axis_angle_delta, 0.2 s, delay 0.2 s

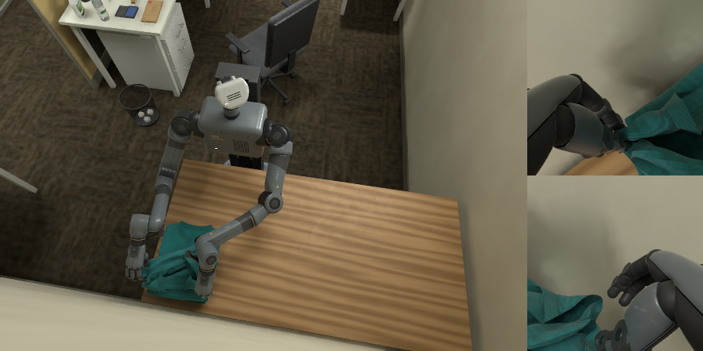R 719 -273 184, 35 0 -94, 94 0 35, 42, tips 17 18 124, 26 76 124, 6 76 124, -15 76 121. L 743 -6 134, 5 0 -100, -100 2 -5, 0, tips 16 -41 125, 24 -55 125, 6 -52 127, -13 -48 121. Base. Camera 811 265 1557, -41 -7 -91, -16 99 0

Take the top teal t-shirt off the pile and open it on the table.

right position: 1.9 0.5 0.0; rotation: 0.02 1.00 0.00 6.3; gripper: 4.2; thumb: 0.0 0.0 0.0; index: 0.0 0.0 0.0; middle: 0.0 0.0 0.0; ring: 0.0 0.0 0.0
left position: 0.0 0.0 0.0; thumb: 0.5 -3.9 -2.0; index: -0.2 2.2 -1.1; middle: 0.0 1.5 -0.8; ring: 0.0 0.0 0.0
base: 0.0 0.0 0.0
